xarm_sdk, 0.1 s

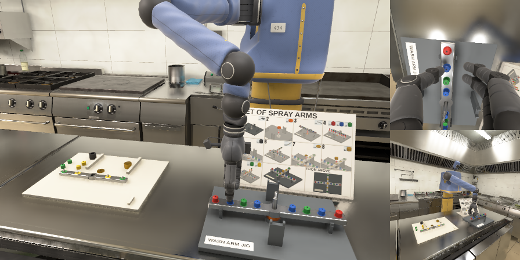R 834 -214 100, 0 0 -100, -100 2 0, 41, tips 0 -36 178, 15 28 178, -15 28 178. Base. Camera 1563 -193 565, -92 -17 -36, -18 98 0
arm.set_servo_cartesian([834.0, -214.2, 99.6, -179.8, -0.1, -91.3])
arm.set_gripper_position(230)
arm.move_thumb(0.0, -35.9, 178.4)
arm.move_index(15.2, 27.9, 178.1)
arm.move_middle(-15.2, 27.7, 178.2)
base.move(0.0, 0.0, 0.0)

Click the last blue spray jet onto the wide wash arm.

arm.set_servo_cartesian([825.4, -234.2, 112.3, -180.3, -0.1, -91.3])
arm.set_gripper_position(237)
arm.move_thumb(0.0, -34.6, 177.7)
arm.move_index(15.2, 28.0, 178.1)
arm.move_middle(-15.2, 27.8, 178.1)
base.move(0.1, 0.0, 0.0)
